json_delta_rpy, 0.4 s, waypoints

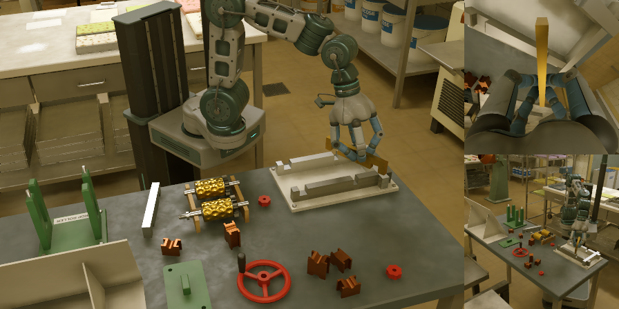R 576 43 133, 32 -2 -95, 72 66 23, 15, tips 0 -16 156, 18 0 156, 0 18 156, -16 0 156. Base. Camera 1043 -877 817, -58 59 -56, 73 68 -5

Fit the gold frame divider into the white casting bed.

{"arm": {"position": {"x": -45.1, "y": 29.8, "z": -30.7}, "rotation": {"roll": -0.1, "pitch": 0.3, "yaw": -25.5}, "grip": 0.00, "thumb": {"thumb_x": 0.0, "thumb_y": 22.7, "thumb_z": -14.0}, "index": {"index_x": -34.6, "index_y": 0.0, "index_z": -24.9}, "middle": {"middle_x": 0.0, "middle_y": -33.6, "middle_z": -23.8}, "ring": {"ring_x": 34.7, "ring_y": 0.0, "ring_z": -25.0}}}
